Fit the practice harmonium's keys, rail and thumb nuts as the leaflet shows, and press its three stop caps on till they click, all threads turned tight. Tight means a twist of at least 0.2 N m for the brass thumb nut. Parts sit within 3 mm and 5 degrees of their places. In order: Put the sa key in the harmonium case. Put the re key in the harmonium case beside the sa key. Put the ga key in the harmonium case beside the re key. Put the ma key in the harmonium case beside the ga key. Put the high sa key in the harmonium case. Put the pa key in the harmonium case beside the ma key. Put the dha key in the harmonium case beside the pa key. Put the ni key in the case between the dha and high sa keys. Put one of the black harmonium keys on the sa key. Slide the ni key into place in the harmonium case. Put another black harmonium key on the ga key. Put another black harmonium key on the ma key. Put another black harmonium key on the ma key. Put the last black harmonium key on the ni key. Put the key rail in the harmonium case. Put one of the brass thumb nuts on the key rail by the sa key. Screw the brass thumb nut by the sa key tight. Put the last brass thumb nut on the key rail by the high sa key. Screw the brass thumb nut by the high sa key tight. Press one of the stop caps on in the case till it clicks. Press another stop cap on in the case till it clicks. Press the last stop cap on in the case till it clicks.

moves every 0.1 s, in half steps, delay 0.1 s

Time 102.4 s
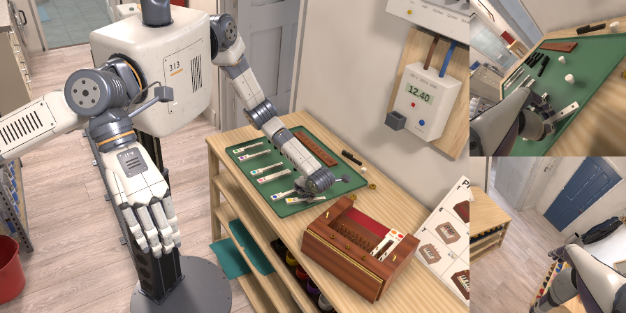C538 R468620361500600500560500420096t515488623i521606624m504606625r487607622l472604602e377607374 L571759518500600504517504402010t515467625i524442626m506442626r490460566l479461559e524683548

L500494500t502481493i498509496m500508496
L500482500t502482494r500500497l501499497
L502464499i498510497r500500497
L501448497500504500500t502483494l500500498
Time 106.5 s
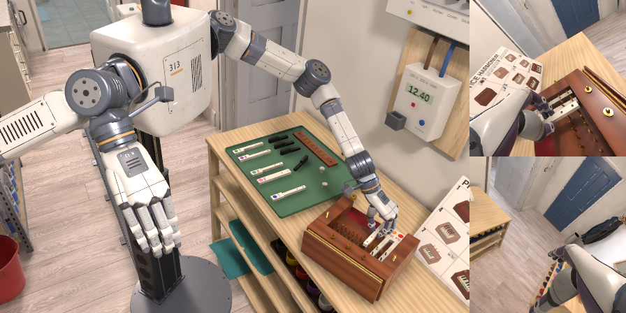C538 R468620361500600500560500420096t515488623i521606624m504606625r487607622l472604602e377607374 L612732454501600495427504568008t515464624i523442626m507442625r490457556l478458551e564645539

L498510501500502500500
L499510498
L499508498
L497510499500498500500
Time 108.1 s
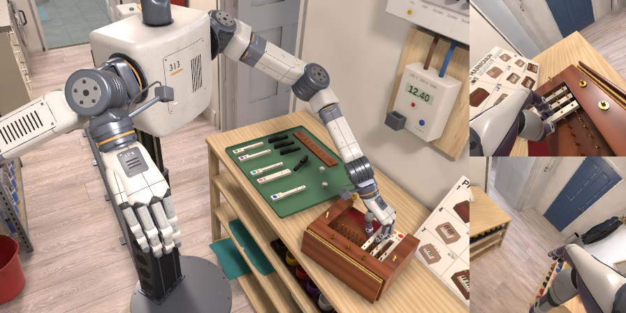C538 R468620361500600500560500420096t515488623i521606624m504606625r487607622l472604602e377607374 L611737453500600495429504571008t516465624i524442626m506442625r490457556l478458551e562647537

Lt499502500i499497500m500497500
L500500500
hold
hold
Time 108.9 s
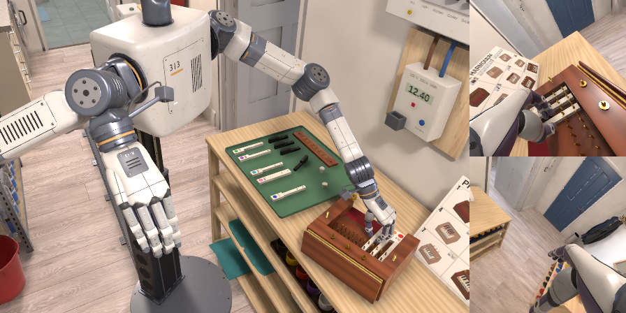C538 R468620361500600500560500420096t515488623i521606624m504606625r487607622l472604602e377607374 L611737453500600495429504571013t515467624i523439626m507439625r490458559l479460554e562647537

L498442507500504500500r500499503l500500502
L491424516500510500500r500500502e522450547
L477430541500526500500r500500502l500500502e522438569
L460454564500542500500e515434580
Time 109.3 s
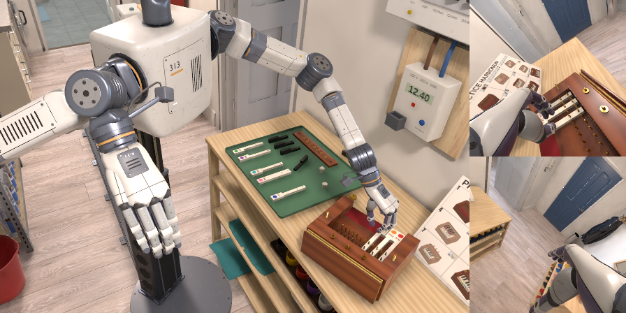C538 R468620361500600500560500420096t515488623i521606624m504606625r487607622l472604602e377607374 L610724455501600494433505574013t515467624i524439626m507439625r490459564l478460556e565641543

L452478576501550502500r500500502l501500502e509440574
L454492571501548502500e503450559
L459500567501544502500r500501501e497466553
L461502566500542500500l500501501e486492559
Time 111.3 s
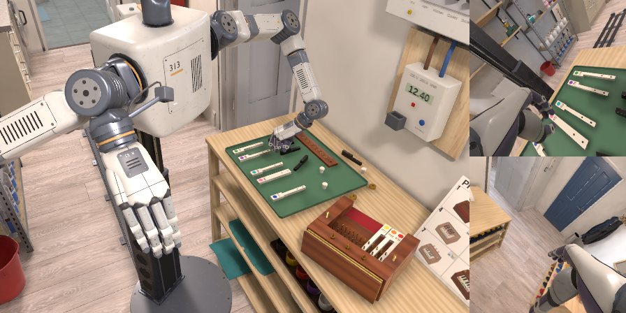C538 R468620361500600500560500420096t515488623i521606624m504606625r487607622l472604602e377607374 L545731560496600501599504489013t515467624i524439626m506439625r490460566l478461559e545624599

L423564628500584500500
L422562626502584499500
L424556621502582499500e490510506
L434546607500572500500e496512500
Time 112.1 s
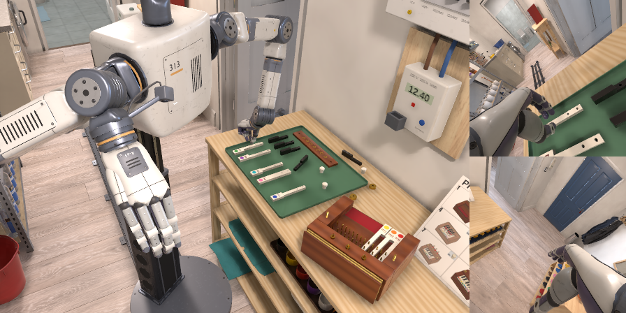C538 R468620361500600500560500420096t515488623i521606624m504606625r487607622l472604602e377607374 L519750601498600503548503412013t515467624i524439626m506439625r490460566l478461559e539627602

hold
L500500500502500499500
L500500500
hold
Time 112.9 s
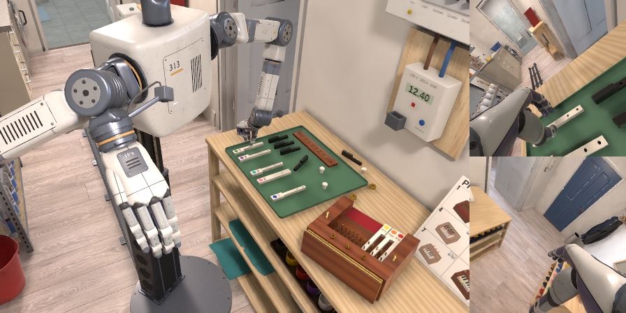C538 R468620361500600500560500420096t515488623i521606624m504606625r487607622l472604602e377607374 L518753602498600504545504411024t514473624i524433626m507434625r490460566l478461559e539629602

L500526500
L500522500
L498520501
L498518501
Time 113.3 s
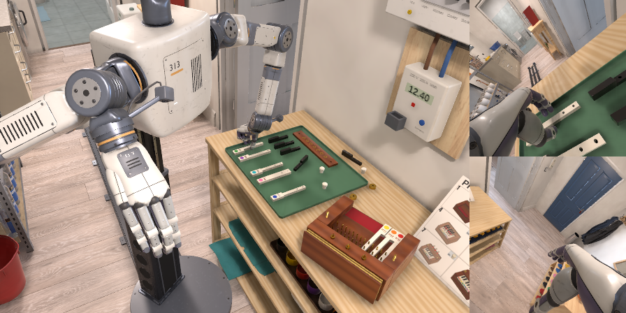C538 R468620361500600500560500420096t515488623i521606624m504606625r487607622l472604602e377607374 L518758602498600503545504411026t514474624i524432626m507433625r490460566l478461559e540634599

L500514500
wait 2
Lt501500500
hold
Lt501496500i500507499m500505500
hold
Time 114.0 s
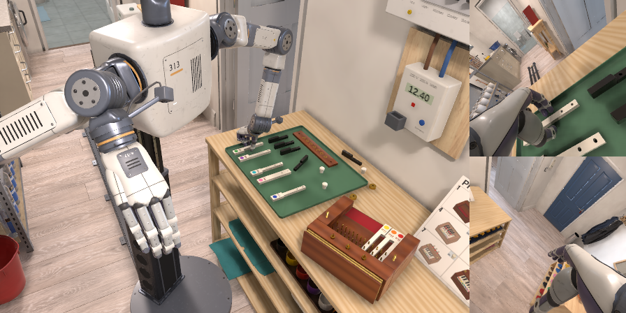C538 R468620361500600500560500420096t515488623i521606624m504606625r487607622l472604602e377607374 L518760602498600503545504411026t514473624i524432626m507433625r490460566l478461559e540636598

Li500506500m500505500
Lt500496500i500504500m500505500
Lt500496500i500504500m500505500
Lt500495500i500505500m500505500
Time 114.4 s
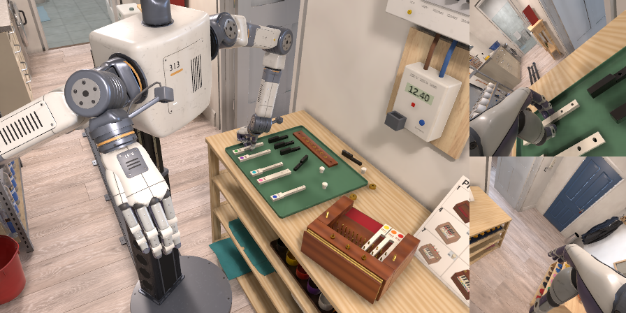C538 R468620361500600500560500420096t515488623i521606624m504606625r487607622l472604602e377607374 L518760602498600503545504411017t515471624i524440625m507439625r490460566l478461559e540636598

Lt500495500i500505500m500505500
Lt500494500i500505500m500505500
Lt501496499i499502499m500502499
Lt501489496i498504498m499504497r500500498l501499499
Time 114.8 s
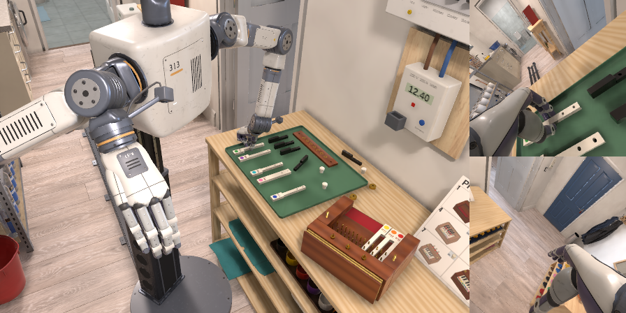C538 R468620361500600500560500420096t515488623i521606624m504606625r487607622l472604602e377607374 L518759602498600503545504411010t515469625i525445626m507444626r490460566l478461559e540636599

Lt502482494i498506497m499506496r500500497l501500497
Lt502481493i498508497m499507496r500500497l501500497
L499500503t502482494m500508496r500500497l501500497
L499488503r500500497
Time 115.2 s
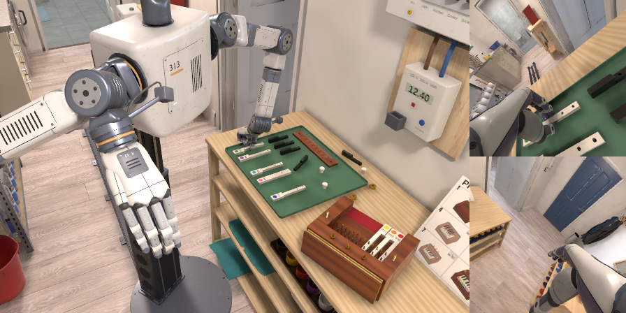C538 R468620361500600500560500420096t515488623i521606624m504606625r487607622l472604602e377607374 L518760602498600503545504411008t515467624i524445625m506444625r490460563l479461557e540636598

L500468500502498499500r500500497l500500498
L505434492502494499500r500500497l500500498
L513404482500488500500
L526384460500474500500r500499497l500499498
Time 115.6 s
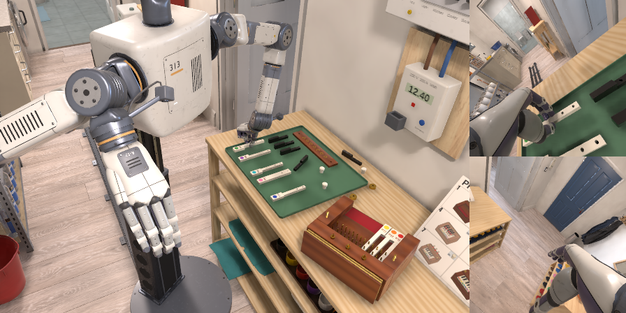C538 R468620361500600500560500420096t515488623i521606624m504606625r487607622l472604602e377607374 L518753602498600504547504412008t515467624i523445625m507444625r490460560l479461554e539631601

L540380436500458500500
L554388411500440500500
L565404396500428500500r499499499l500499499
L573436384500420500500
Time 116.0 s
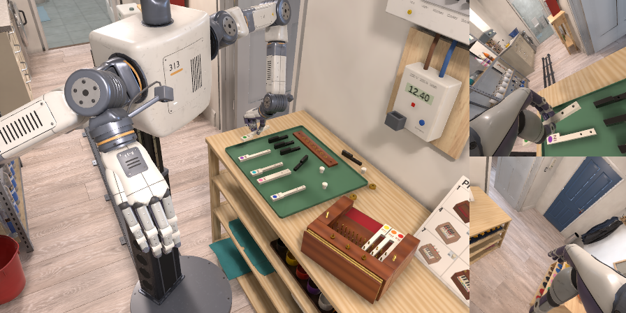C538 R468620361500600500560500420096t515488623i521606624m504606625r487607622l472604602e377607374 L526729590498600504569504428008t515467624i523445625m507444625r490459557l479460552e537613607

L577468381500418500500
L577490376500416500500r500498499l500499499
L577498376500416500500
L577502376499416498500
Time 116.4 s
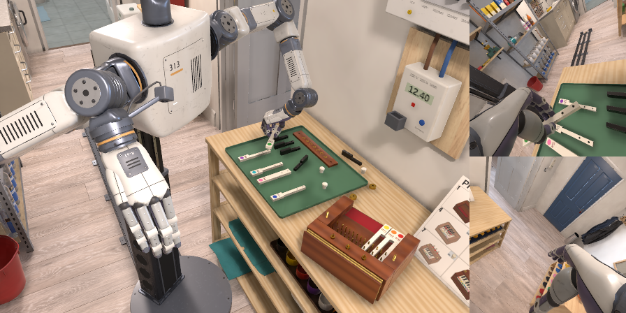C538 R468620361500600500560500420096t515488623i521606624m504606625r487607622l472604602e377607374 L541720567496600503597504477008t515467624i523445625m507444625r490458557l478459551e540615604

L576502379499416498500
L574500380499416498500e530528465
L576500379499416498500e529528463
L578500378499416498500e525526465
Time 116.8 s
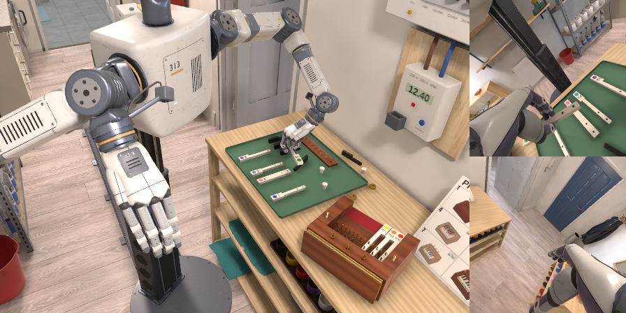C538 R468620361500600500560500420096t515488623i521606624m504606625r487607622l472604602e377607374 L556720542496600501594504535008t515467624i523445625m507444625r490457556l478458551e547623597

L576502379498416501500e523526465
L576502379497416499500
L574502380499418498500
L575500377499416498500
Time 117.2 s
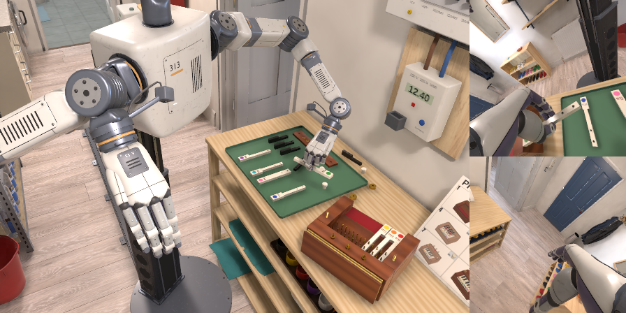C538 R468620361500600500560500420096t515488623i521606624m504606625r487607622l472604602e378607374 L571721518495600499559504581008t515467624i523445625m507444625r490457556l478458551e552628590

L575500382499418498500
L568500393499424498500e531504447
L560500404499432498500e537490441
L554500413499440498500e538486436
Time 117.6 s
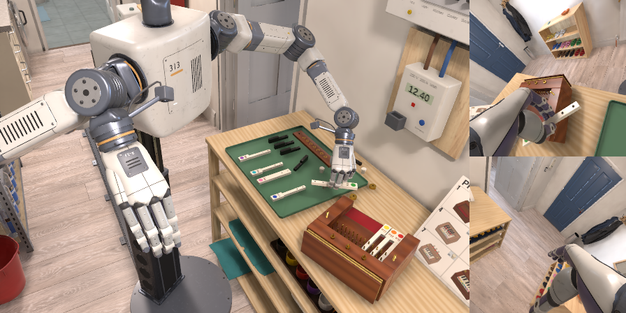C538 R468620361500600500560500420096t515488623i521606624m504606625r487607622l472604602e378607374 L586721494496600497506503600008t515467624i523445625m507444625r490457556l478458551e557632580

L547502422499446498500e533490436
L544502425499450498500e524502439
L543504428499454498500e510528447
L547514422499448498500e500558438
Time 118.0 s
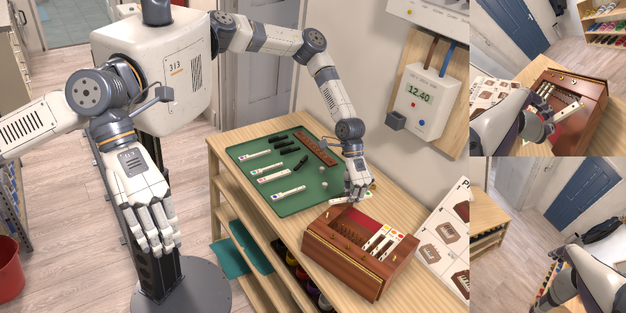C538 R468620361500600500560500420096t515488623i521606624m504606625r487607622l472604602e377607374 L596721478497600497468502595008t515467624i523445625m507444625r490457556l478458551e564631567

L555528415499440498500
L550538419499444496500
L540542436499454496500
L526538460499470498500
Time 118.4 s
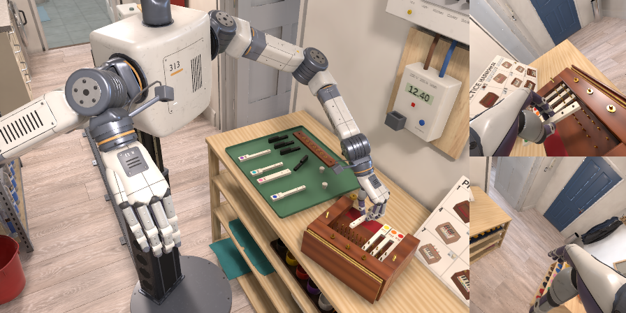C538 R468620361500600500560500420096t515488623i521606624m504606625r487607622l472604602e378607374 L606726462499600495435503576008t515467624i523445625m507444625r490457556l478458551e563643552

L512526480
L504514494501496497500
L500506500
hold
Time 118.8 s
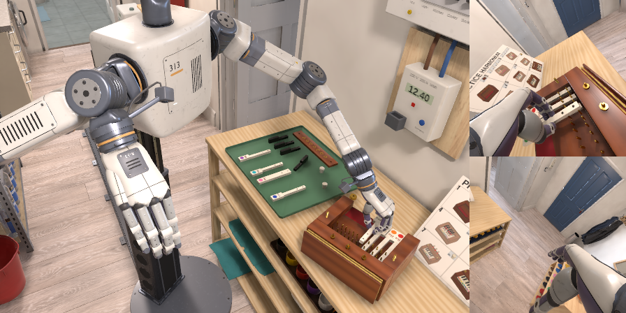C538 R468620361500600500560500420096t515488623i521606624m504606625r487607622l472604602e378607374 L610731456500600495425503566008t515467624i523445625m507444625r490457556l478458551e561649544

hold
hold
hold
hold
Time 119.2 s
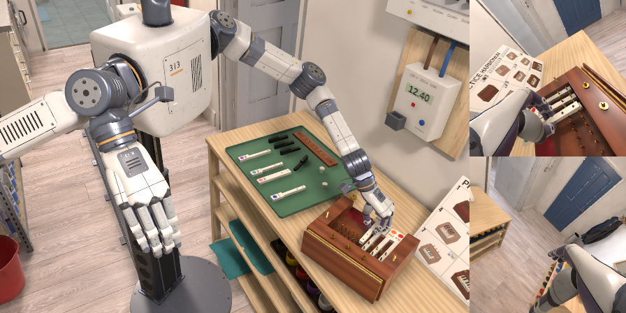C538 R468620361500600500560500420096t515488623i521606624m504606625r487607622l472604602e377607374 L610732456501600495425504566008t515467624i523445625m507444625r490457556l478458551e561649544

L500502500498504501500
L499504498496506501500
L500508500
L500510500500502500500
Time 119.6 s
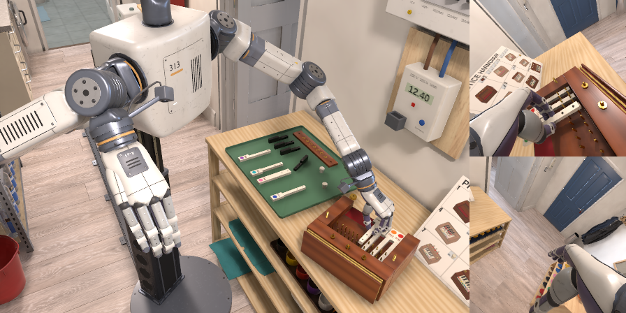C538 R468620361500600500560500420096t515488623i521606624m504606625r487607622l472604602e377607374 L610732456500600494427504568008t515467624i523445625m507444625r490457556l478458551e561649544

L499510498
L497510499
L497510499500498500500
L498510501
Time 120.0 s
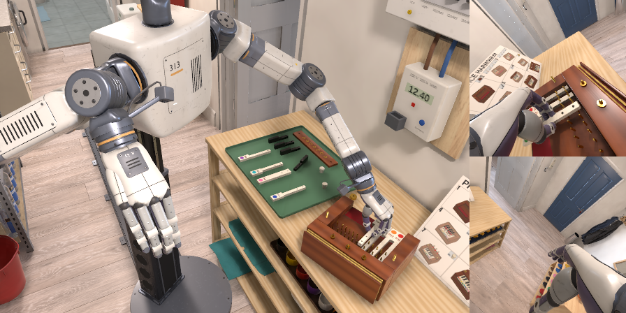C538 R468620361500600500560500420096t515488623i521606624m504606625r487607622l472604602e377607374 L609734456500600494427504569008t515467624i523445625m507444625r490457556l478458551e561650543

L500508500
L500506500
L501502497500502500500
L501500497499504498500
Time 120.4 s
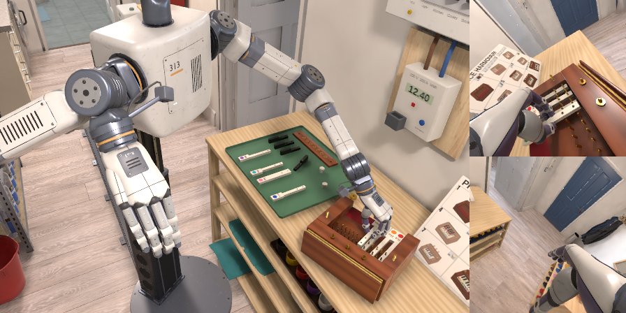C538 R468620361500600500560500420096t515488623i521606624m504606625r487607622l472604602e377607374 L609736456500600494427504568008t515467624i523445625m507444625r490457556l478458551e560651542

L501500497499504498500t501483494i499508497m498508496
L500500500500502500500
hold
hold
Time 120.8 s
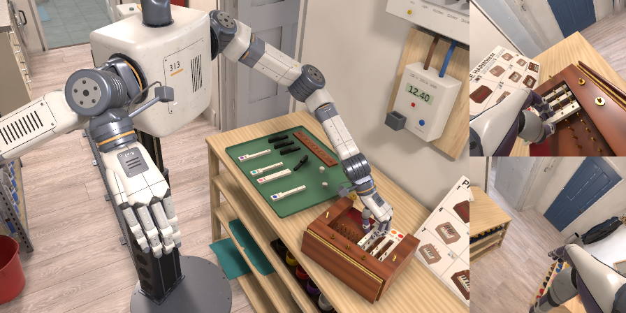C538 R468620361500600500560500420096t515488623i521606624m504606625r487607622l472604602e377607374 L609736455501600494428505570008t514467624i524445625m506444625r490457556l478458551e560651542

Lt501484495i499507498m500507497
Lt501492498i499503499m500504499
Lt500501500i499500500m500499500
Lt500502500i500498500m500498500
hold
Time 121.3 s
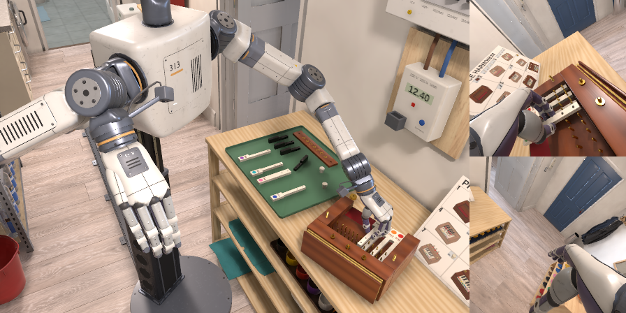C538 R468620361500600500560500420096t515488623i521606624m504606625r487607622l472604602e377607374 L610736456500600494428505570009t514468624i524444626m506443626r490457556l478458551e560651542

hold
hold
Lt500499500i500497500m500498500r500501502l500501501
Lt501498500i499497500r500500504l501503503
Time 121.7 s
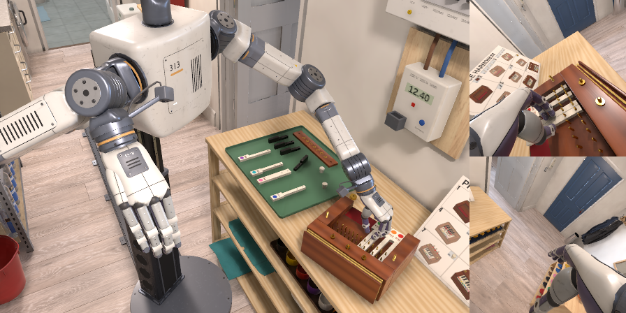C538 R468620361500600500560500420096t515488623i521606624m504606625r487607622l472604602e377607374 L610736456500600494428505570012t514469624i525443626m506442625r490457556l478458551e560651542

L500494500r500501504l500501504
L499482503500502500500r500502506l500501503
L495462508500510500500r500502505l500499504
L486442518500520500500m501499500r500501504l501501504e521452543
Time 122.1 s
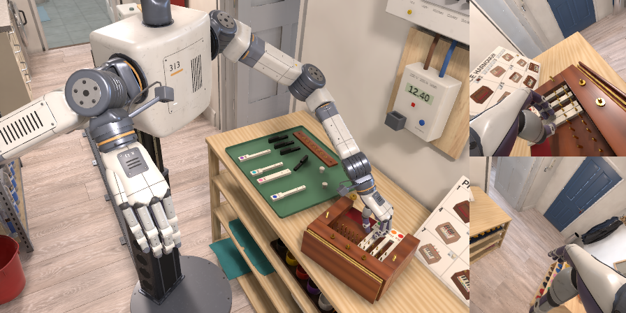C538 R468620361500600500560500420096t515488623i521606624m504606625r487607622l472604602e377607374 L610734456501600494429505570013t515467624i524440626m506440625r490459561l478460555e561650543

L472432534500536500500l501501504
L459432550501552502500r500500502
L454446558501560502500
L457468555501558502500
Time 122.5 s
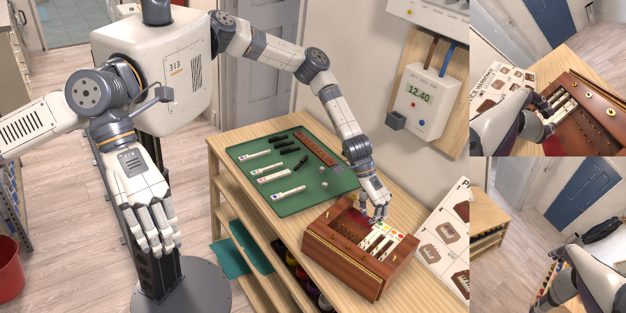C538 R468620361500600500560500420096t515488623i521606624m504606625r487607622l472604602e377607374 L604722462499600495447504585013t515467624i524440626m507439626r490460565l479461559e565638554

L457486551501556502500
L454494554501560502500e479516551
L448496560500568500500
L443502569500576500500
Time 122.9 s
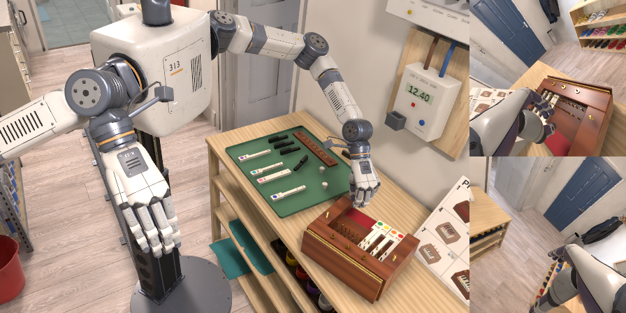C538 R468620361500600500560500420096t515488623i521606624m504606625r487607622l472604602e377607374 L595717473497600496485504599013t515467624i524440626m507439626r490460566l479461559e564633565

L442502572498580501500
L439508575499582503500
L437514576500582500500
L437524576500582500500e495502508
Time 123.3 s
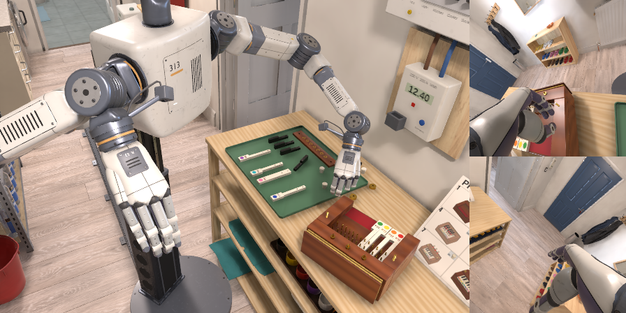C538 R468620361500600500560500420096t515488623i521606624m504606625r487607622l472604602e378607374 L583717488496600497539504592013t515467624i524440626m507439626r490460566l479461559e560636573

L437532576501582502500e498502501
L439538575501582502500
L437544576500582500500
L435548576500584500500
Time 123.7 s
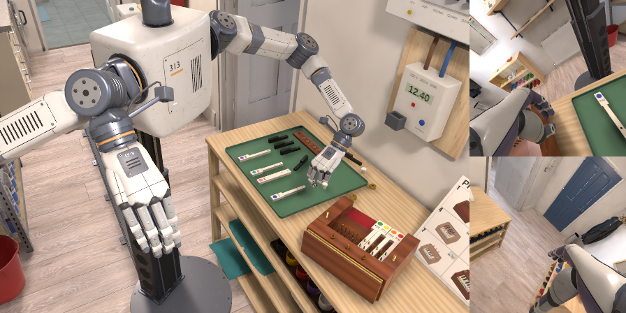C538 R468620361500600500560500420096t515488623i521606624m504606625r487607622l472604602e377607374 L570723503496600499583503556013t515467624i524440626m507439626r490460566l479461559e558637574

L437552576500584500500
L437554576500584500500e497512493
L437554576500582500500e498510494
L437552576500582500500
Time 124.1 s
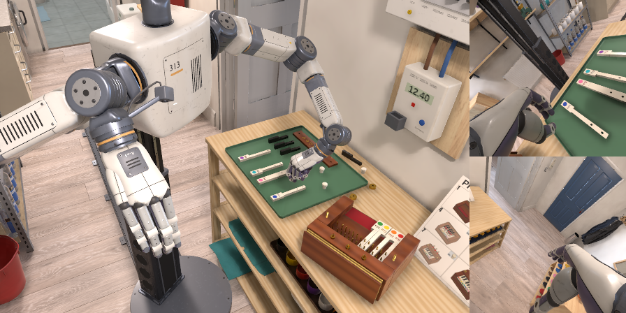C538 R468620361500600500560500420096t515488623i521606624m504606625r487607622l472604602e377607374 L557733519497600500600503500013t515467624i524440626m507439626r490460566l479461559e557640574

L435552576500582500500
L437546576500582500500
L439540575500580500500
L445532568500572500500e496506501
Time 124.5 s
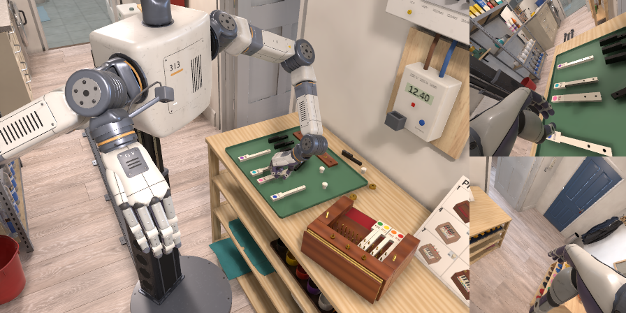C538 R468620361500600500560500420096t515488623i521606624m504606625r487607622l472604602e377607374 L544744534498600501583502445013t515467624i524440626m507439626r490460566l479461559e556642575

L451524557500560500500e499502498
L464518541500546500500
L478510526500530500500
L488504513500516500500
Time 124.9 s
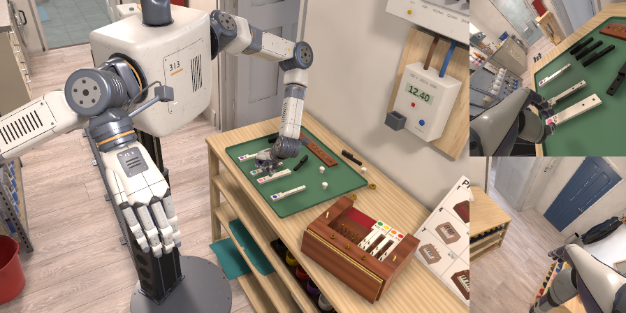C538 R468620361500600500560500420096t515488623i521606624m504606625r487607622l472604602e377607374 L534749546499600501551502414013t515467624i524440626m507439626r490460566l479461559e555643576

L496502506
hold
L500500500
hold
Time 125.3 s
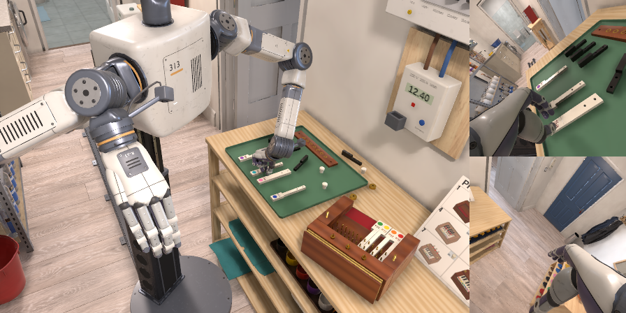C538 R468620361500600500560500420096t515488623i521606624m504606625r487607622l472604602e377607374 L533750548499600501545502411013t515467624i524440626m507439626r490460566l479461559e554643576

L500500500t500505500i500495500m500496500
L500504500t500512500i500488500m500489500
L500506500
L500512500t500507500
L502516499
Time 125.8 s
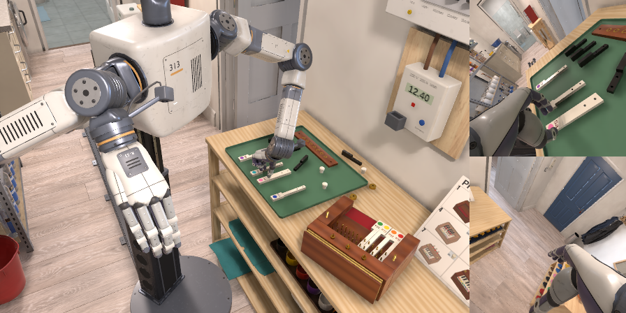C538 R468620361500600500560500420096t515488623i521606624m504606625r487607622l472604602e377607374 L533751548499600502545502411034t515478624i524429626m507429626r490460566l479461559e554644576

L501518497502500499500
L499520498
L500522500
L500524500
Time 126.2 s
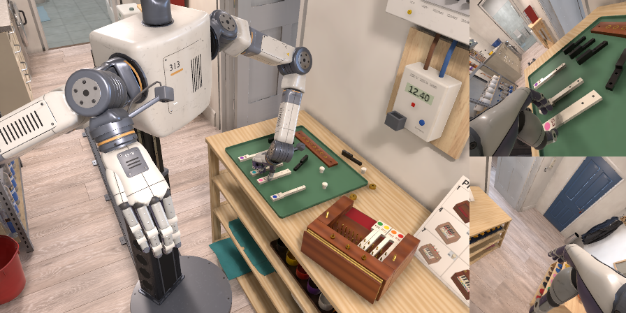C538 R468620361500600500560500420096t515488623i521606624m504606625r487607622l472604602e377607374 L533755548499600502545503411036t515479624i524428626m507428626r490460566l479461559e554646574

L500522500
L500520500
L500512500
hold
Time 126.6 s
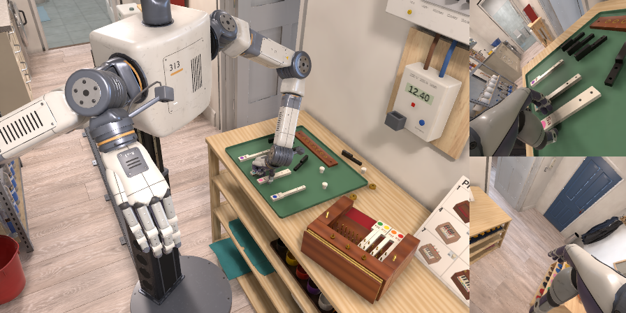C538 R468620361500600500560500420096t515488623i521606624m504606625r487607622l472604602e377607374 L533759548499600502545503411036t515479624i524428626m507428626r490460566l479461559e553649572

hold
Lt500495500i500506500m500505500
Lm500506500
Lt500495500i500506500m500506500
Lt500496500i500506500m500506500
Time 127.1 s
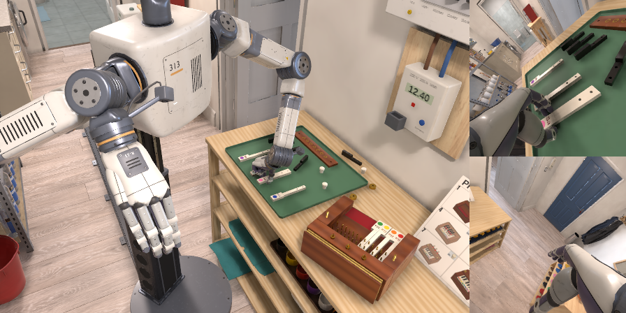C538 R468620361500600500560500420096t515488623i521606624m504606625r487607622l472604602e377607374 L533759548499600502545503411027t515475624i524433626m507433626r490460566l479461559e553649571

Lt500496500i500506500m500506500
Lt500496500i500506499m500506499
Lt500499500i500502499m500501499
Lt501493498i499504498m499503498r500500499l500500499
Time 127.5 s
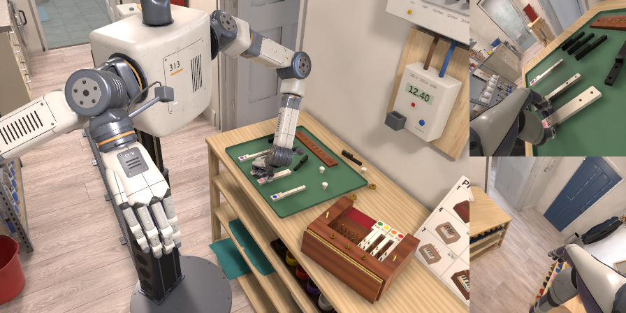C538 R468620361500600500560500420096t515488623i521606624m504606625r487607622l472604602e377607374 L533759548499600502545503411020t515473625i524438626m507438626r490460566l479461559e553649571

L500502500t502486496i499506498m499505498r500500497l501500497
Lt502482495i499508498m499508497
L500498500r500500497l501499497
L500486500i499509497m500508497r500500497l501500497
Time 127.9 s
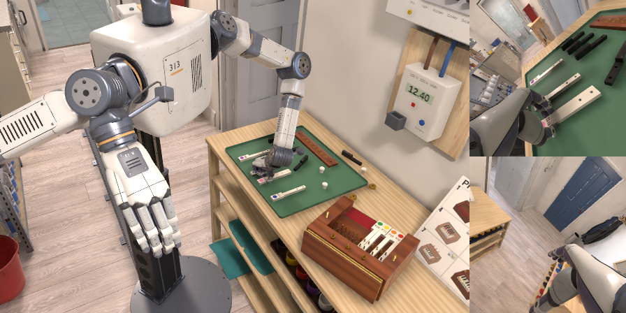C538 R468620361500600500560500420096t515488623i521606624m504606625r487607622l472604602e377607374 L533759548499600502545503411018t515471624i524438625m506438625r490460563l479461557e553649571

L500470500500498500500l500500498
L503438497500494500500r500500497l500500498
L508406493500488500500
L519382482500474500500t501483495r500499497l500499498
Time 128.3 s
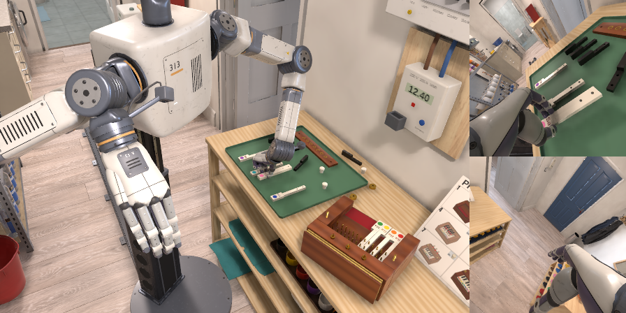C538 R468620361500600500560500420096t515488623i521606624m504606625r487607622l472604602e377607374 L533750547499600502548502412018t515471624i524439625m507439625r490460560l479461554e554646574

L530374471499456503500
L543378460499438503500
L551392453499426503500t502483495r500499498l500499499
L557422446499420503500e501460519
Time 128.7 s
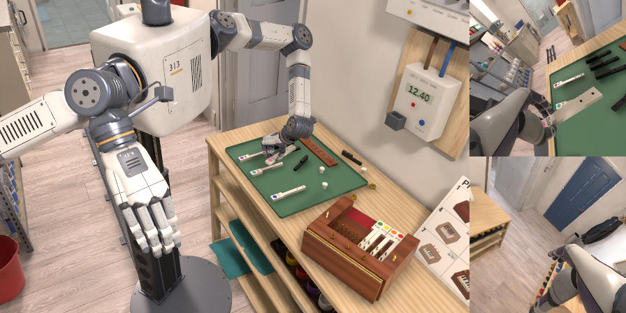C538 R468620361500600500560500420096t515488623i521606624m504606625r487607622l472604602e377607374 L540726541498600501574502433018t515471624i524439625m507438625r490459558l479460552e554632584

L558454444498416501500e503474507
L558482444498414501500r499499499l500499499
L558494444498414501500
L558500446496414501500
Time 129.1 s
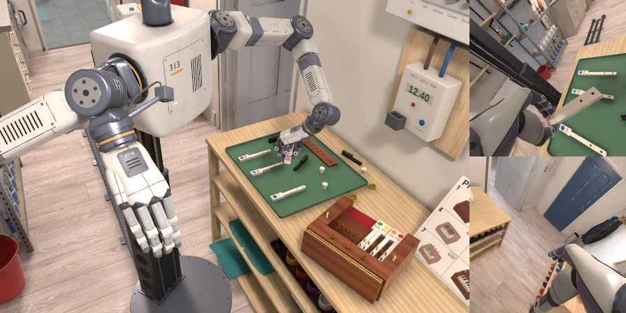C538 R468620361500600500560500420096t515488623i521606624m504606625r487607622l472604602e377607374 L551717530497600498599502486018t515471624i524439625m507438625r490458556l478458551e555626587

L558502444496414500500
L557502446497416499500
L556500444497414499500
L556500444497414497500e497494508
